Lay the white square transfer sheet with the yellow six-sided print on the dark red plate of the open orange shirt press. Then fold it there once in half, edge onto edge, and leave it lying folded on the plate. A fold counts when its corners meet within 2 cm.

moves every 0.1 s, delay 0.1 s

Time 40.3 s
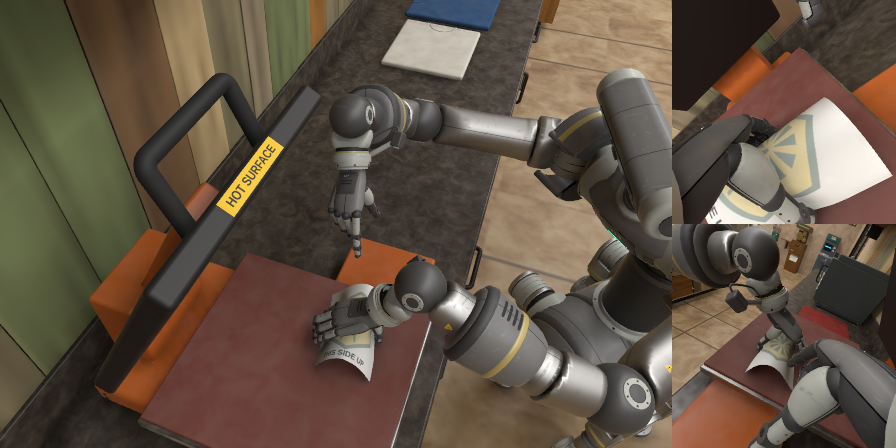C548 R512668398532594486462499407061t513489603i513589604m505537563r492534556l482533550e544669480 L505691362501600500598499480079t512503604i517415603m503408601r490405600l476408583e594671324

Lt501477502r500508502l500507505
L498504499t501480502i500509504m500508504r500508502l500506504
L498504499t501482501i500509502m500507502r500508501l500506504
L498504499t501481497i500513500m500510500r500508500l500506503
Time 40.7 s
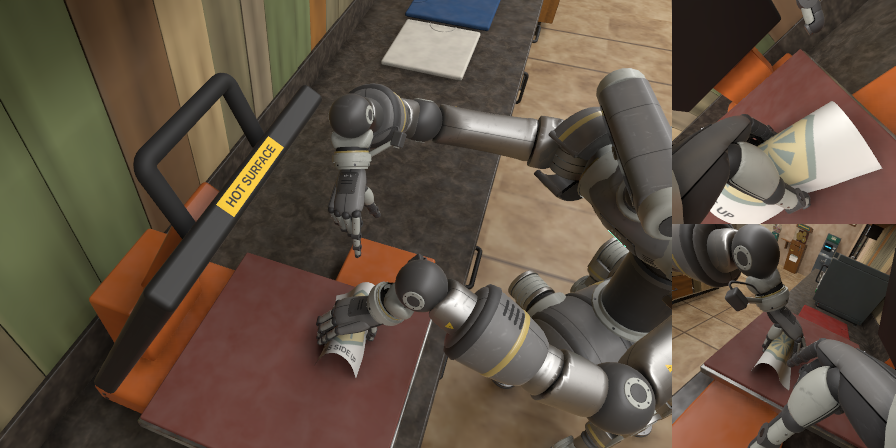C548 R512668398532594486462499407061t513489603i513589604m505537563r492534556l482533550e544669480 L505690362501600500598499480054t513487607i517423608m504418606r490415602l476415587e594671324

L499504499r500508500l500507503
L499503499r500506500
L500502499t501487493i500519495m500517498r500506500l500505502
Lt500497497i500514497m500513499r500508500l500507502
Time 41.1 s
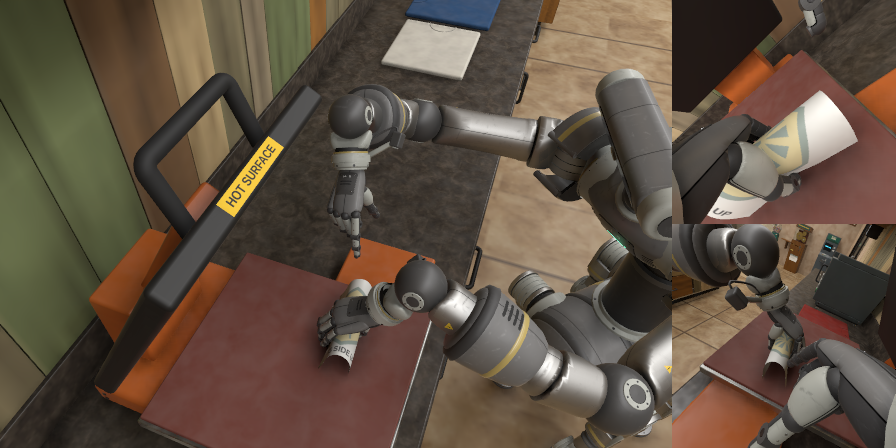C548 R512668398532594486462499407061t513489603i513589604m505537563r492534556l482533550e544669480 L505691362500600500598500480025t514470603i517435606m504429605r490423602l476422591e595671324

Lt500499499i500511497m500514499r500510500l500509501
Lt499506502i500501500r500511500l500511500
Lt499506503r500511500l500511500
Lt500506502i500499501m500501501r500511500l500511500
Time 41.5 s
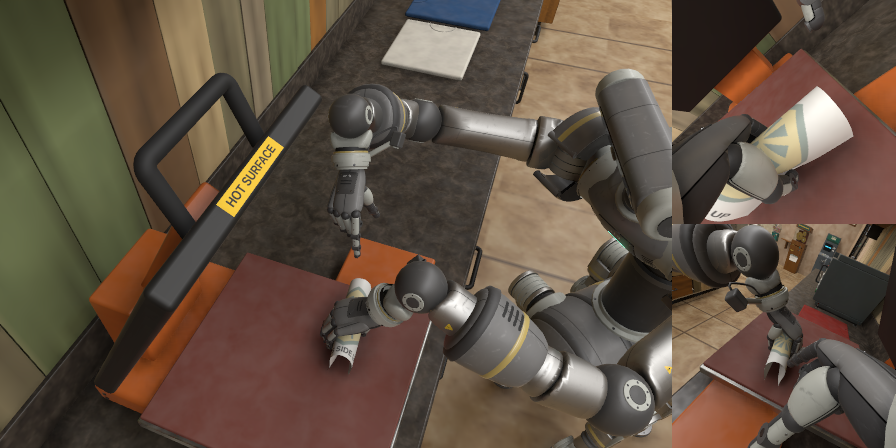C548 R512668398532594486462499407061t513489603i513589604m505537563r492534556l482533550e544669480 L505691362500600500598500480015t513471602i517445604m504443604r490436602l477435592e595671324

Lt500505502r500511500l500511500
Lr500508500
Lm500501500r500505500l500505500
Lr500503500
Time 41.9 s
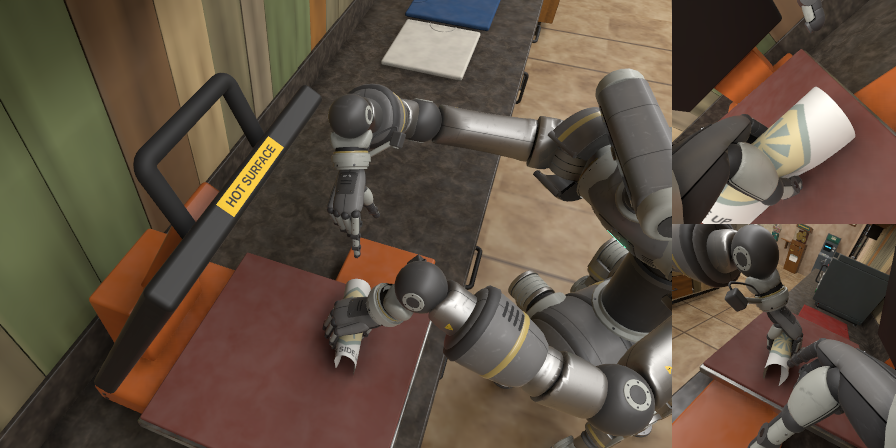C548 R512668398532594486462499407061t513489603i513589604m505537563r492534556l482533550e544669480 L505691362500600500598500480020t513476604i517444605m504443605r490447602l477446592e595671324

Ll500502500
Lm500501500r500502500
hold
hold
hold
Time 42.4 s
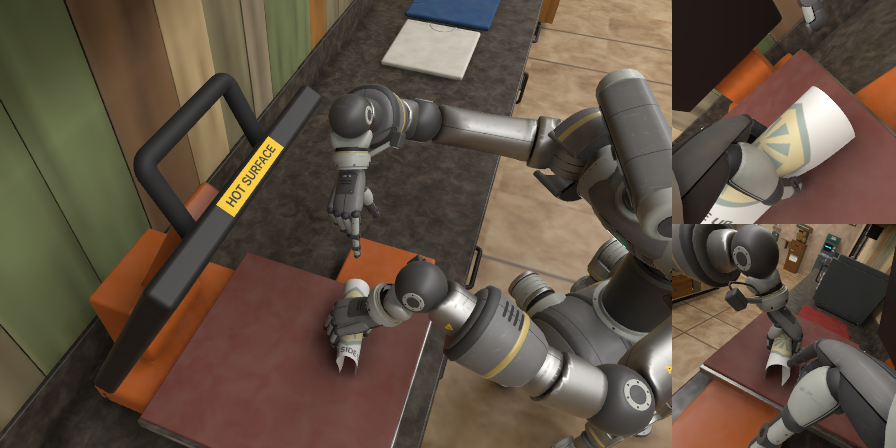C548 R512668398532594486462499407061t513489603i513589604m505537563r492534556l482533550e544669480 L505691362500600500598500480019t513476604i517444605m504444605r490449602l477448592e595671324

Ll500501500
hold
Lt500501500
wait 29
L500498500
L500495500t500502500m500499500r500497500l500497500
L500494500t500503500i501498500m500498500r500494500l500493500
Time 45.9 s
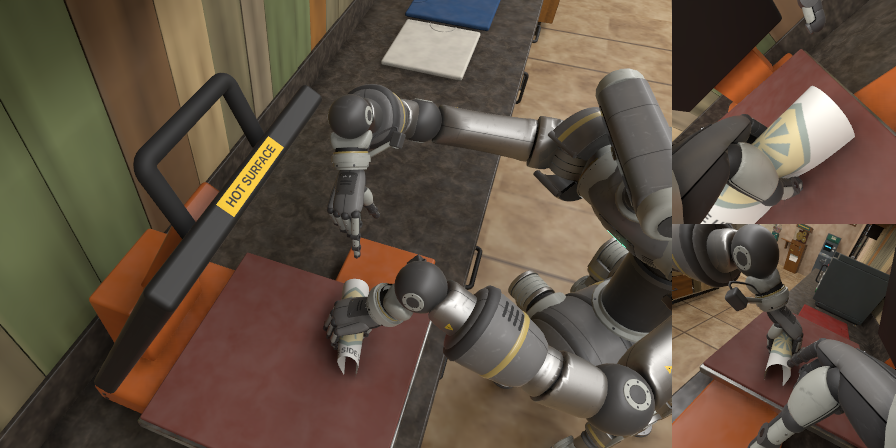C548 R512669398532594486462499407061t513489603i513589604m505537563r492534556l482533550e544669480 L505690362500600500598500480020t513476604i517444605m504444605r490449602l477448592e594671324

L500495500t500503500r500492500l500492500
L500497500
L500498500m500499500
L500498500
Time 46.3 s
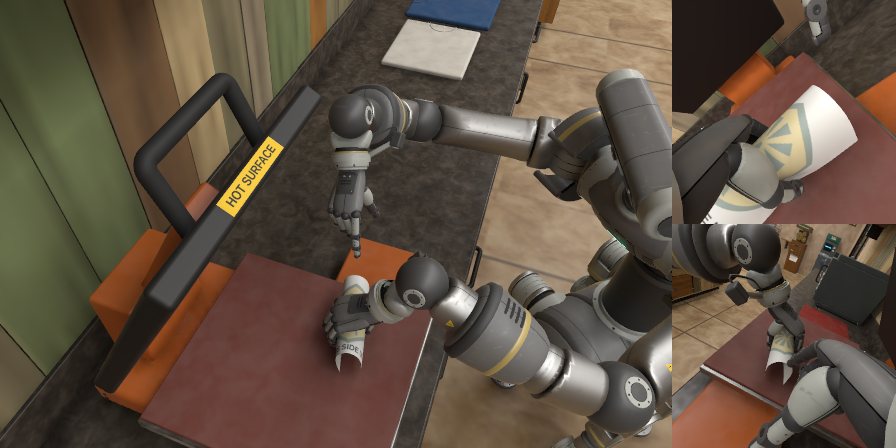C548 R512668398532594486462499407061t513489603i513589604m505537563r492534556l482533550e544669480 L505688362500600500598500480025t513479604i518442605m504442605r490441602l477440592e594670324

L500498500
L500498500
Lt500498500m500501500r500502500l500502500
L500499500t500496500i500503500m500504500r500504500l500504500
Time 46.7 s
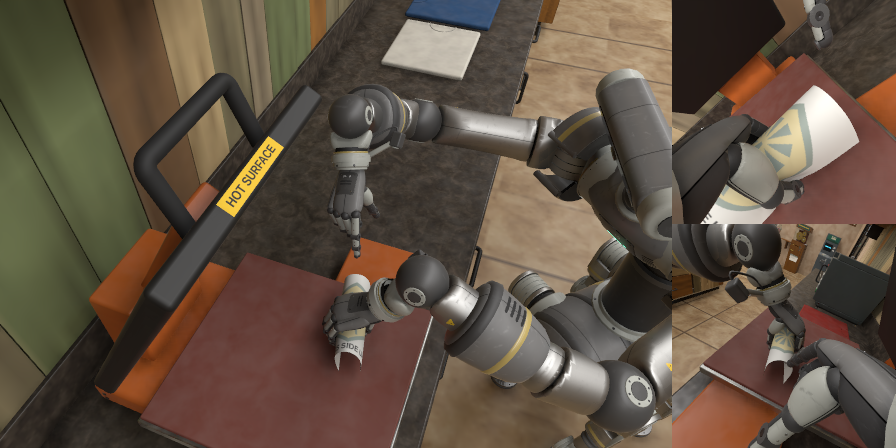C548 R512668398532594486462499407061t513489603i513589604m505537563r492534556l482533550e544669480 L505687362500600500598500480025t513479604i518442605m504442605r490441602l477440592e594669324

L500498500i500501500m500501500r500505500l500505500
Lt501492498i499503499m500502499r500505500l500504500
L500499500t501488497i499505499m500502499r500504500l500504500
L499499500
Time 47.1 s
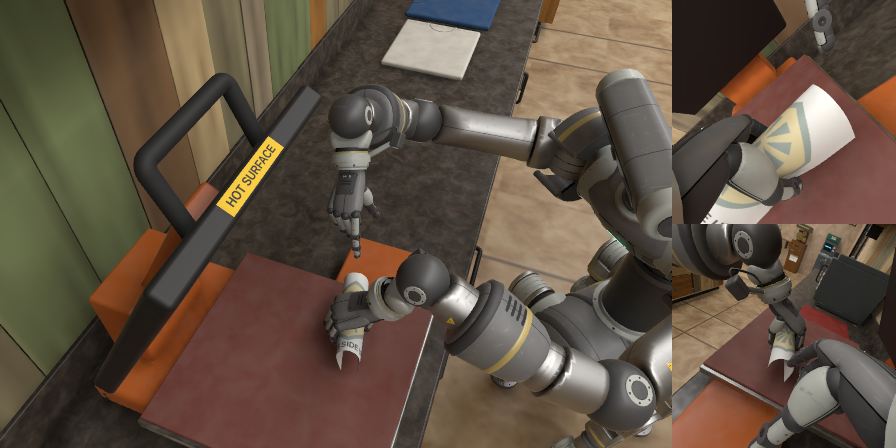C548 R512668398532594486462499407061t513489603i513589604m505537563r492534556l482533550e544669480 L505687362500600500598500480017t513474604i518444604m504444605r490446602l477445592e594669324

L499498500m500502500
L500498501i500502500m500502500r500502500l500501500
Lt500498500i500502500m500502500l500502500
Li500502500m500502500r500502500
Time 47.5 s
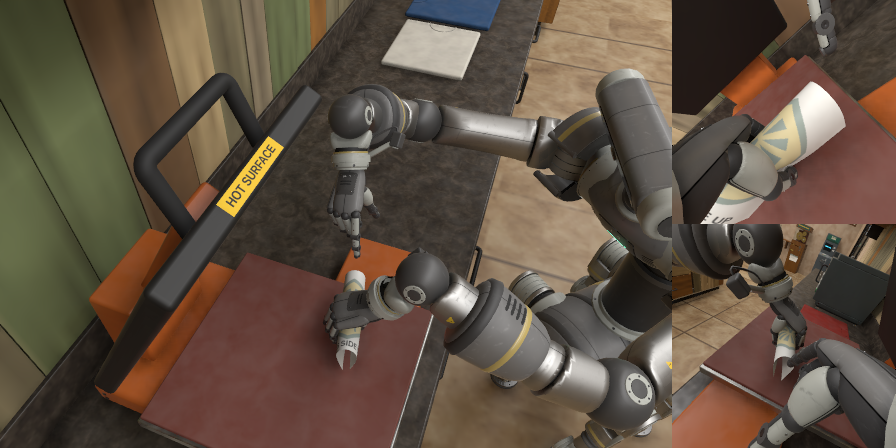C548 R512668398532594486462499407061t513489603i513589604m505537563r492534556l482533550e544669480 L505686362500600500598500480005t514465601i517449604m504447604r490449602l477447592e594668325

Lt500498500i500502500m500502500r500502500l500502500
Lt500498500i500503500m500502500r500502500l500502500
Lm500502500r500502500l500502500
Lt500497499m500502500r500502500l500502500
Li500503499m500503500r500502500l500502500
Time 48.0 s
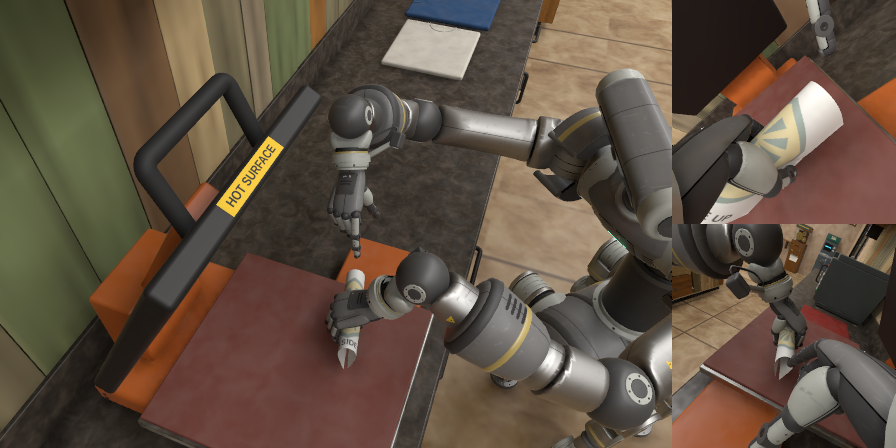C548 R512668398532594486462499407061t513489603i513589604m505537563r492534556l482533550e544669480 L505686362500600500598500480000t514463602i517452604m504450604r490452602l477451592e594668325

Lt500497499r500502500l500502500
Lt500497499
Lt500496499i500503499
Lm500501500r500501500l500501500
hold
Li500504499l500501500
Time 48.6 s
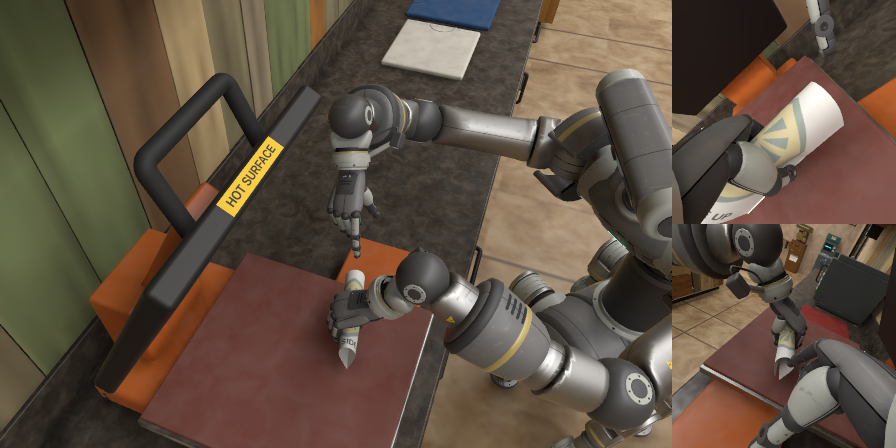C548 R512668398532594486462499407061t513489603i513589604m505537563r492534556l482533550e544669480 L505686362500600500598500480000t514463602i517451605m504453604r490455602l477453592e594668325

Lr500501500
Lt500496499l500501500
hold
Li500505499m500501500
Lt500495498m500502499r500501500l500501500
hold
Lt500494498i500506498r500501500l500501500
hold
hold
Lr500501500
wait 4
